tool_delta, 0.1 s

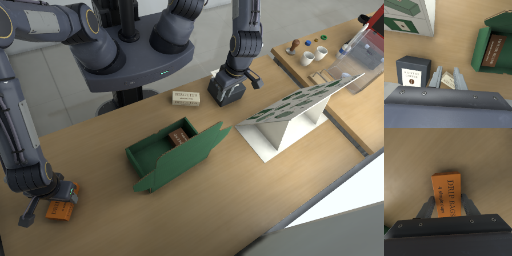R -285 780 177, 0 100 0, -100 0 7, 62. L 207 635 518, 0 100 0, -80 0 -60, 26. Base. Camera 817, 13 85 50, 99 -15 0

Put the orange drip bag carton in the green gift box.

R500500499500500500497 L500500500500500500500
